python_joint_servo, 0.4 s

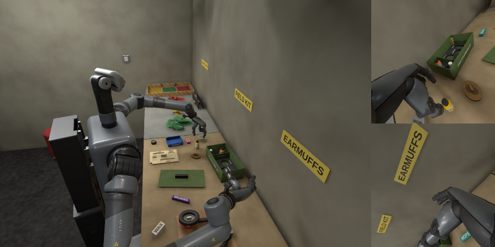R joints -28 48 21 117 -70 30 -129, 496 -319 1107, 51 86 4, 81 -46 -36, 96, tips 17 -13 122, 29 106 123, 6 107 125, -18 107 121. L joints 56 70 -62 83 109 -48 -24, 642 298 921, -11 -11 -99, -76 65 1, 36, tips 16 -10 123, 27 -82 125, 6 -44 75, -13 -40 67. Torso joints 677. Base. Camera 28 -810 1709, 36 80 -48, 91 -42 -1
right.servo_j([-0.480, 0.843, 0.364, 2.037, -1.225, 0.524, -2.246])
right.gripper.move(0.096)
right.move_thumb(0.017, -0.013, 0.122)
right.move_index(0.029, 0.106, 0.123)
right.move_middle(0.006, 0.107, 0.125)
right.move_ring(-0.018, 0.107, 0.121)
left.servo_j([0.969, 1.221, -1.079, 1.447, 1.900, -0.842, -0.423])
left.gripper.move(0.036)
left.move_thumb(0.016, -0.010, 0.123)
left.move_index(0.027, -0.082, 0.125)
left.move_middle(0.006, -0.044, 0.075)
left.move_ring(-0.013, -0.040, 0.067)
torso.move(0.677)
base.move(0.000, 0.000, 0.000)

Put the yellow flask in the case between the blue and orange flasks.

right.servo_j([-0.481, 0.843, 0.364, 2.038, -1.225, 0.523, -2.245])
right.move_index(0.029, 0.106, 0.124)
left.servo_j([0.924, 1.205, -1.066, 1.407, 1.927, -0.838, -0.486])
left.move_thumb(0.017, -0.010, 0.123)
left.move_index(0.026, -0.081, 0.125)
left.move_middle(0.006, -0.044, 0.074)
left.move_ring(-0.013, -0.040, 0.066)
